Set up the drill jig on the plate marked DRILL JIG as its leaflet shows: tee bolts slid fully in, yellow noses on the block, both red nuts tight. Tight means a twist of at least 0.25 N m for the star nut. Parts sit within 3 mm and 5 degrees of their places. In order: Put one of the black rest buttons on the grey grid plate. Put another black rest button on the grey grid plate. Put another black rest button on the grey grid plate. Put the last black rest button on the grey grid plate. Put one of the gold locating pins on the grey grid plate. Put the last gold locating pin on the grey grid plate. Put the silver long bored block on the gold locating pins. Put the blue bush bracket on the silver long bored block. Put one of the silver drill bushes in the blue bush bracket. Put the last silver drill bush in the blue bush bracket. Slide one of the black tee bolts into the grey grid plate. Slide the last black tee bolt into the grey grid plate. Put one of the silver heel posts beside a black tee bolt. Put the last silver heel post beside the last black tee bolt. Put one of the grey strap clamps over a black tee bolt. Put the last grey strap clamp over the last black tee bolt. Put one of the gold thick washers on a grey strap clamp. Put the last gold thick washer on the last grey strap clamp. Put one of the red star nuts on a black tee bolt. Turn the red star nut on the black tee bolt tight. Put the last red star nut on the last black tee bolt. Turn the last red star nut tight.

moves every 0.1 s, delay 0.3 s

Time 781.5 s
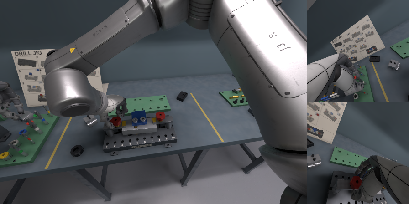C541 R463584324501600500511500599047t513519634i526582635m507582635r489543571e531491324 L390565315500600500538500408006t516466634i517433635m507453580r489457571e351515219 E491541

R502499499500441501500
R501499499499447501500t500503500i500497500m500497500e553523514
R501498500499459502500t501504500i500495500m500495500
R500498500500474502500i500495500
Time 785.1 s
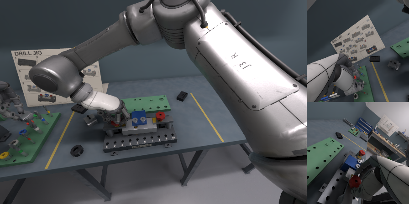C541 R464584323499600501600501494029t515526634i526572635m507570634r489546560e515502323 L391565315500600500538500408006t516466634i517433635m507453580r489457571e352515218 E491541

R502500500500559500500
R502500500500560500500
R502500500499560501500
R502500501499560501500
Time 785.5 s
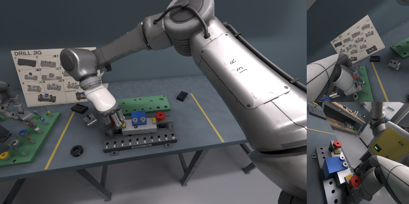C541 R463584323501600501553501415029t514526634i526572635m507570635r489546560e525508331 L391565314500600500538500408006t516466634i517433635m507453580r489457571e352515218 E491541

R503500500499559501500e551487503
R503500500500557501500t501508499i499495499
R503499499500548501500t500503500i500499500m500499500
R502499499499535502500t500499500i500501500m500501500
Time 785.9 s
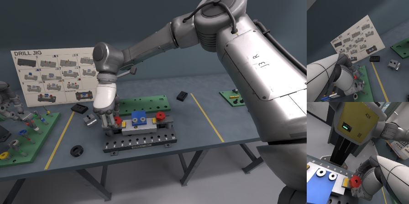C541 R463585323501600501469501405029t514525634i526571635m507570635r489547560e545505334 L390565314500600500538500408006t516466634i517433635m507453580r489457571e351515218 E491541

R502499500499519502500
R502499500500507501500i500502500
Rt500500499i500502500m500501500
Rt500498500i500504500m500502500
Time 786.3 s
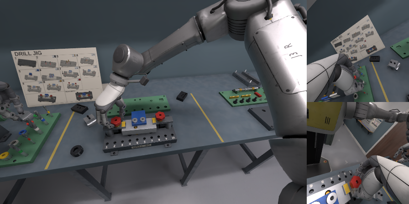C541 R463585323501600500426500433033t514523634i526572635m507572635r489547560e556499332 L390565314500600500538500408006t516466634i517433635m507453580r489457571e351515218 E491541

Rt499494500i500508500m500509500r500499503
Rt499493500i500508500m500510500r500498506
Rt499496500r500497507
Rt500501500r500498507
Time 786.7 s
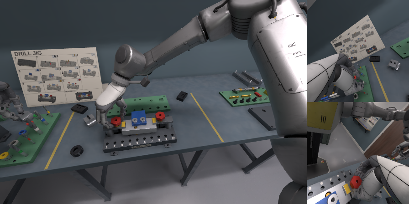C541 R463585323501600500425500433036t514522634i526575635m507573635r489546561e557499332 L390565314500600500538500408006t516466634i517433635m507453580r489457571e351515218 E491541

hold
Rr500500503
hold
hold
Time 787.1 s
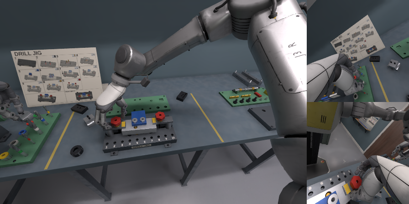C541 R463585323500600500425500433048t513518634i526582635m507583635r489543569e557499332 L390565314500600500538500408006t516466634i517433635m507453580r489457571e351515218 E491541

R500499500500489500500
R500498500500475501500
R500499499500459501500
R501500499500448500500
R501500499500443499500
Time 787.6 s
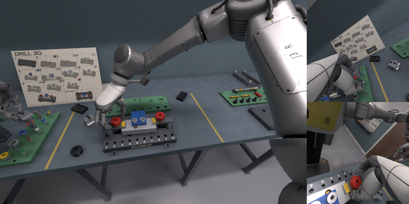C541 R462584323500600500438500422047t513519634i526582635m507583635r489543571e554502333 L390565314500600500538500408006t516466634i517433635m507453580r489457571e351515218 E491541

R501499498500442499500e445512495
R501499498500441499500
R502499498501441499500
R502499498501442499500
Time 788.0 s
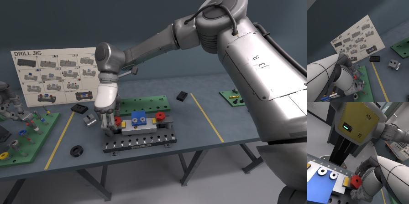C541 R463585323499600499512499401047t513519634i526582635m507583635r489543571e536509334 L390565314500600500538500408006t516466634i517433635m507453580r489457571e351515218 E491541

R502499499501442499500e462492481
R501499499501442499500
R502499499501441499500
R502499499501441499500
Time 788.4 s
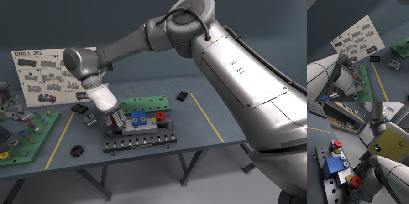C541 R463585323499600499576500435047t513519634i526582635m507583635r489543571e523510331 L390565314500600500538500408006t516466634i517433635m507453580r489457571e351515218 E491541

R502498499502441500500e496479487
R502498500502441500500
R502498500501442500500
R501499500501442500500e520482498
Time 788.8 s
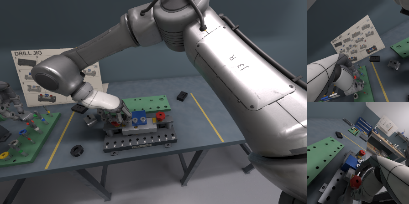C541 R464585323500600499597500525047t513519634i526582635m507583635r489543571e516501323 L391565315500600500538500408006t516466634i517433635m507453580r489457571e352515218 E491541

R501498500501442500500
R501498499500441500500
R501499500500442501500e544493511
R501499500500442501500
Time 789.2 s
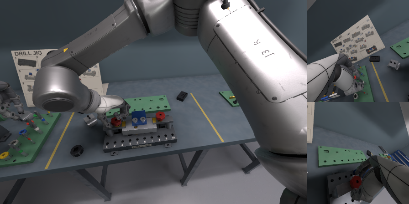C541 R464584324501600500545500590047t513519634i526582635m507583635r489543571e524493322 L390565315500600500538500408006t516466634i517433635m507453580r489457571e351515218 E491541

R501498499500441501500
R501499499500441501500
R502499499500444501500t500501500i500499500m500498500e557520514
R501499499500454502500t501505500i500495500m500495500
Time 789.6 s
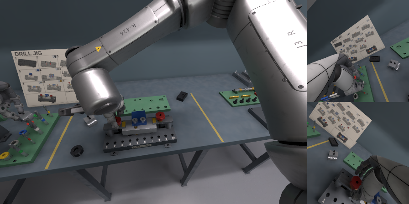C541 R463585324501600500462501592047t513519634i526582635m507583635r489543571e544493328 L390565315500600500538500408006t516466634i517433635m507453580r489457571e351515218 E491541

R501498499499466502500
R501499500499481502500t501504500i500495500m500495500
R501499500t501504500i500495500m500495500
Ri500495500m500495500
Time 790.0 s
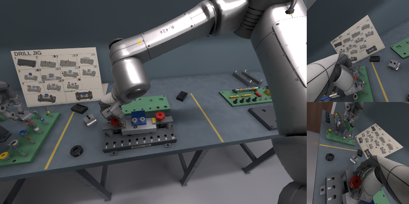C541 R463584324501600501412500548040t514523634i526578635m507579635r489543571e562500332 L390565314500600500538500408006t516466634i517433635m507453580r489457571e351515218 E491541

Rt500499500i500495500m500495500
R501499499500500500500i500495500m500495500
Ri499500500m500495500
R501500499500501500500t501509499i499496499m499497499
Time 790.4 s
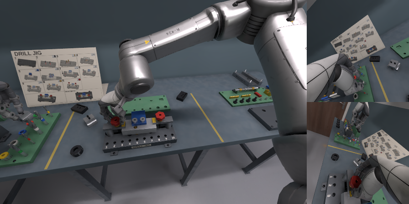C541 R463584324500600500410500543033t514524634i526573635m507573635r489543571e565502333 L390565314500600500538500408006t516466634i517433635m507453580r489457571e351515218 E491541

R502500498500509500500t502523495i498490497m499492496r500500497
R503500498500519500500t502527493i498487496m499490495
R502500497500532500500t502526492i498486496m500489495r500500497
R501500498500541500500t502528491i498484495m500488495r500500497e459480489
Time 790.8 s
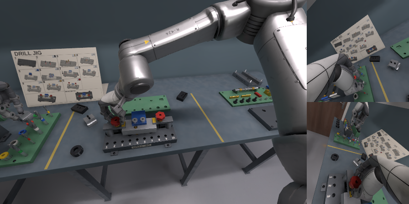C541 R463584324500600500410500545031t514524634i526572635m507571635r489543571e565502333 L390565314500600500538500408006t516466634i517433635m507453580r489457571e351515218 E491541

R500499498500545499500t502531489i498482494m500487494r500500497
R500499498501546499500t503532488i497482494m499486494r500500497
R500500498501546499500t502532488r500501497
R500500498501546499500t502532488r500501497
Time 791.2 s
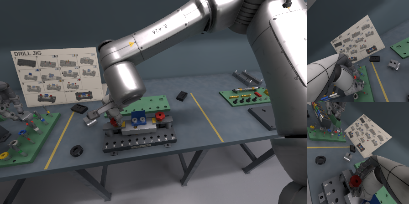C541 R463585324500600499441500581027t515527634i526572635m507569634r489543567e554496330 L390565314500600500538500408006t516466634i517433635m507453580r489457571e351515218 E491541

R500499498501546499500t502532488m500487495r500501497e455499488
R500499498501546500500t502532488r500501498
R500500499500546500500t502532489r500501498
R500500499500547500500t502532489r500501499
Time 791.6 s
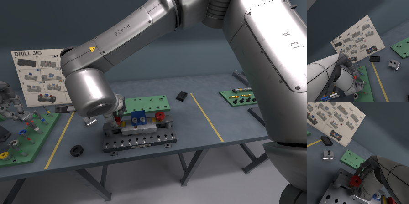C541 R464585324500600499513501599027t515527634i526572635m506569634r489545562e531492324 L390565315500600500538500408006t516466634i517433635m507453580r489457571e351515218 E491541

R500500499500547499500t502532488r500501499
R500500499500546499500t501532488e478514498
R500500499500546500500t501532488
R500500499500547500500t501532489i497482494
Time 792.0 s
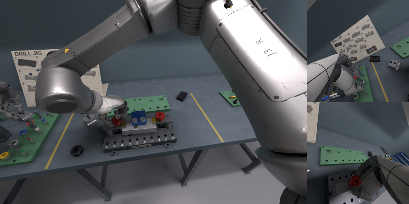C541 R464585323499600500565501576027t515527634i526572635m506569634r489546561e522495323 L390565315500600500538500408006t516466634i517433635m507453580r489457571e351515219 E491541

R500500500500547500500t501532489
R500500500500545500500t501531489m500488495
R501500501500535500500t501531489
R501500501500523500500t501531488
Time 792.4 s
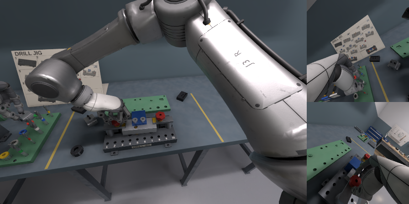C541 R464585323500600500599500511026t515528634i526572635m506568634r489546560e515503324 L390565315500600500538500408006t516466634i517433635m507453580r489457571e351515219 E491541

R501500501500518500500t501531488
R502500501500517500500t500531488
R502500501500516501500t500531489e503503503
R502500501500516501500t500532489
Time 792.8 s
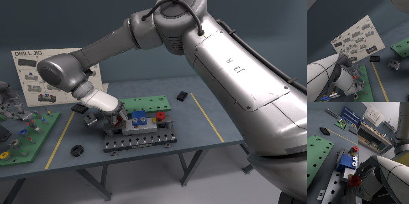C541 R463585323500600500596500473026t515528633i526572635m507568634r489546560e516507326 L390565315500600500538500408006t516466634i517433635m507453580r489457571e351515219 E491541

R502499501500517500500t500532489
R502500501500517500500t500532489m499489496
R502500502500517500500t500532489
R503500502500517500500t500532489i497482494
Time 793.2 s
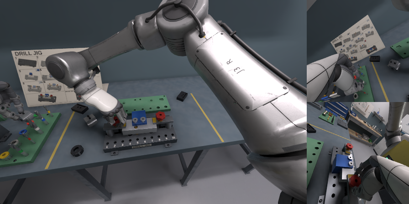C541 R463585323500600500589500455026t515528633i526571635m507568634r489546560e517507327 L391565315500600500538500408006t516466634i517433635m507453580r489457571e352515219 E491541

R503500501500517500500t500532489
R503500501500516500500t500532488
R502499500500499500500t500532488
Rt500532488
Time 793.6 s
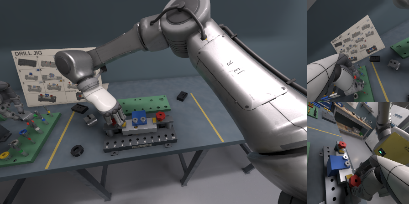C541 R463585323500600500577500437026t515528634i527571635m506568634r489546560e520509329 L391565315500600500538500408006t516466634i517433635m507453580r489457571e352515219 E491541

Rt500532488m500490496
Rt500532489
Rt499532489
Rt499532488
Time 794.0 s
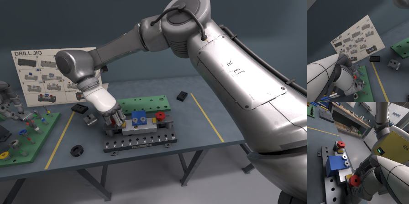C541 R463585322500600500577500436025t515528634i527571635m506567634r489546560e520509329 L391565315500600500538500408006t516466634i517433635m507453580r489457571e352515218 E491541

R503499501500506500500t499532488
R504499502501513501500t499532488m500491496
R504499502501521501500t499532488
R504499502500528500500t499532488
R504499502500532500500t499532488
R504499501500534500500t499533488m499489495e523499507
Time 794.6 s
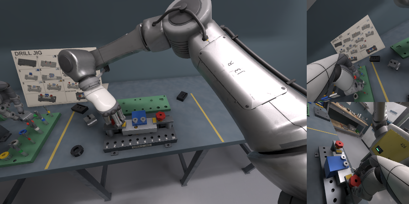C541 R463585323500600500571500430026t515528634i527571635m507568634r489546560e522510330 L391565315500600500538500408006t516466634i517433635m507453580r489457571e352515219 E491541

R504499501500530500500t499533488m499488495
R502499500500522501500t499533488i495484494m500485494
R500499499500514501500t499533488i496485495
R500499499t499533488
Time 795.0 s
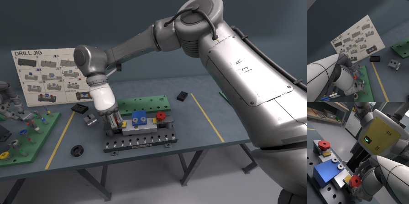C541 R464585323501600501538500407028t515526634i528570635m507571635r489546560e530510333 L391565315500600500538500408006t516466634i517433635m507453580r489457571e352515218 E491541

Rt499533488i496486495
Rt499533488
Rt499528491i496488496m499486495
Rt499512497i498495498m499494498
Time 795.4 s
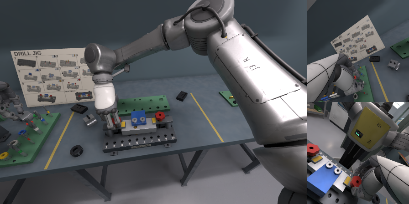C541 R463585323500600500518500402028t515527634i528569635m508572635r489546560e534509334 L390565314500600500538500408006t516466634i517433635m507453580r489457571e351515218 E491541

Rt500499500i500501500m500500501
Rm500501500
Ri500501500
Rt500500499m500501500
Rt500499500i500501500m500502500
Rt499495500i499506500m500505500r500499502
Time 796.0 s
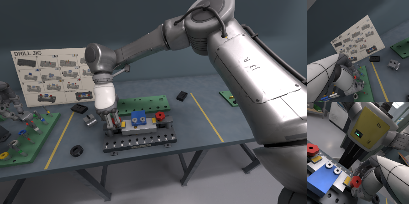C541 R463585323500600500518500402032t514524634i529571635m508574636r489546560e534509334 L390565314500600500538500408006t516466634i517433635m507453580r489457571e351515218 E491541

Rt499493501i500511500m500508500r500499506
Ri497511500m499507500r500498508
Rt500498500i498506500r500498507
Rr500499505
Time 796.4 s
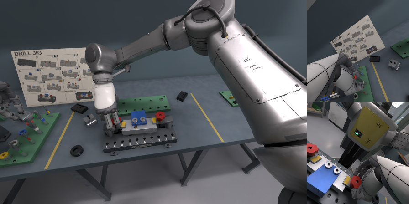C541 R463585323500600500517500401042t514520634i528577635m508579636r489545562e535509334 L390565314500600500538500408006t516466634i517433635m507453580r489457571e351515218 E491541

hold
Rr500500502
hold
hold
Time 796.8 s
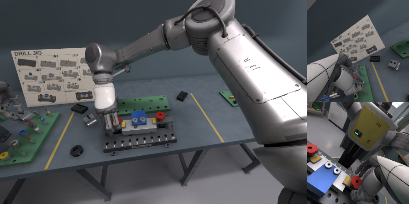C541 R463585323500600500517500401049t513519634i526583635m507583636r489544571e535509334 L390565314500600500538500408006t516466634i517433635m507453580r489457571e351515218 E491541

hold
R501492499
R502483499
R516481502
R534484505
R548487508
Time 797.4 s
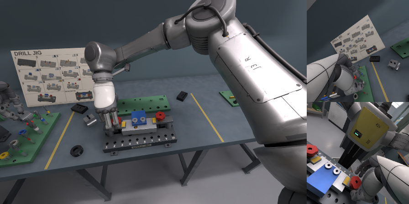C541 R463581323500600501517501401049t513518634i526583635m507583636r489543571e535507333 L390565314500600500538500408006t516466634i517433635m507453580r489457571e351515218 E491541

R553488509
R555489510e545490497
R555490510e545491494
R555489509e545494493
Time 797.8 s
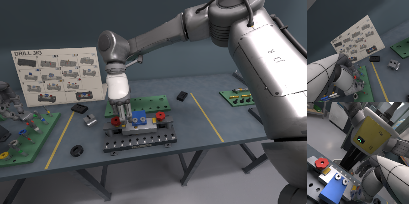C541 R480576327499600501517501401049t513518634i526583635m507583636r489543571e552503334 L390565314500600500538500408006t516466634i517433635m507453580r489457571e351515218 E491541

R556490509e545496491
R556490510e544497489
R556490510e542498487
R556490510e541500486
